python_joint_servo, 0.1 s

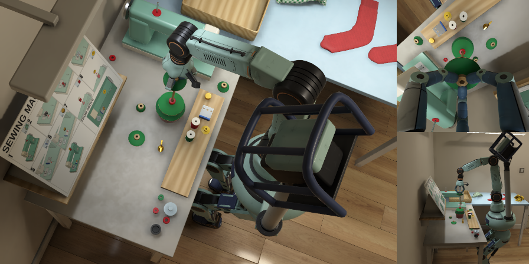R joints 13 -4 112 2 62 -41, 357 -79 286, 1 -1 -100, 88 47 1, 16, tips 0 -18 132, 14 8 132, -13 7 132. Torso joints 227. Base. Camera 233 579 1637, -1 -36 -93, -93 -35 14
arm.servo_j([0.222, -0.078, 1.951, 0.037, 1.086, -0.722])
arm.gripper.move(0.016)
arm.move_thumb(0.000, -0.018, 0.132)
arm.move_index(0.014, 0.008, 0.132)
arm.move_middle(-0.013, 0.007, 0.132)
torso.move(0.227)
base.move(0.000, 0.000, 0.000)

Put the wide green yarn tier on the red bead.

arm.servo_j([0.214, -0.082, 1.985, 0.038, 1.060, -0.715])
arm.gripper.move(0.001)
arm.move_thumb(0.000, -0.013, 0.129)
arm.move_index(0.007, 0.003, 0.128)
arm.move_middle(-0.008, 0.003, 0.129)
